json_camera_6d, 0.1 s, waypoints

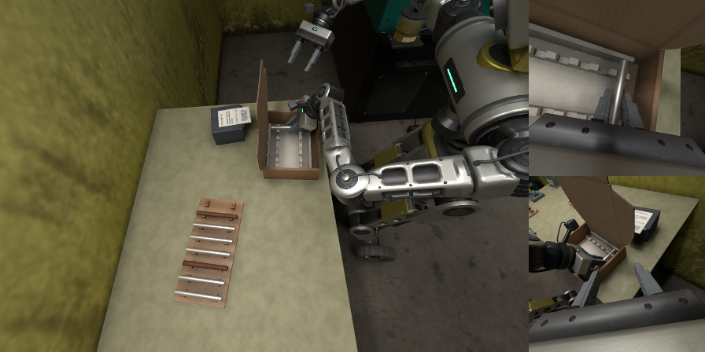R 119 -376 810, -48 83 30, -75 -56 36, 60. L 94 -178 878, -48 28 83, 5 -94 34, 21. Base. Camera 723, -7 -47 -88
{"right": {"position": [0.119, -0.376, 0.810], "rotation": [-0.467, 0.047, -0.883, -0.745, -0.558, 0.364], "gripper": 0.060}, "left": {"position": [0.094, -0.178, 0.878], "rotation": [-0.878, -0.204, -0.434, 0.048, -0.938, 0.343], "gripper": 0.021}, "base": [0.000, 0.000, 0.000]}

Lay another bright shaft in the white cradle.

{"right": {"position": [0.119, -0.375, 0.809], "rotation": [-0.467, 0.047, -0.883, -0.743, -0.562, 0.363], "gripper": 0.060}, "left": {"position": [0.092, -0.192, 0.849], "rotation": [-0.878, -0.204, -0.434, 0.049, -0.938, 0.342], "gripper": 0.021}, "base": [0.000, 0.000, 0.000]}
